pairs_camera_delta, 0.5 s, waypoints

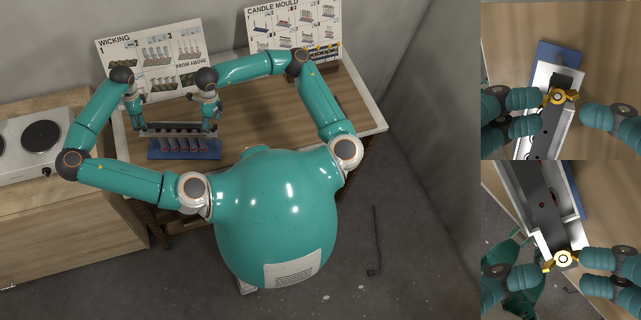R -100 -130 1345, 0 47 88, 34 -83 45, 26, tips 0 -22 129, 12 21 131, -12 21 131. L -350 -139 1350, 2 47 88, -21 -86 46, 26, tips 0 22 130, 12 -21 131, -12 -21 130. Base. Camera 2193, -2 -47 -88

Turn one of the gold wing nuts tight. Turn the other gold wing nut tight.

R: position x=+2 y=+0 z=+1 rotation rx=+0.1 ry=-29.8 rz=-55.8 thumb thumb_x=+0 thumb_y=+0 thumb_z=+0 index index_x=+0 index_y=+0 index_z=+0 middle middle_x=+0 middle_y=+1 middle_z=+0 | L: position x=-1 y=+2 z=+0 rotation rx=-0.9 ry=-30.1 rz=-57.0 grip=+1 thumb thumb_x=+0 thumb_y=+0 thumb_z=+0 index index_x=+0 index_y=-1 index_z=+0 middle middle_x=+0 middle_y=+0 middle_z=+0 | base forward=-1 left=-1 turn_left=+0.0
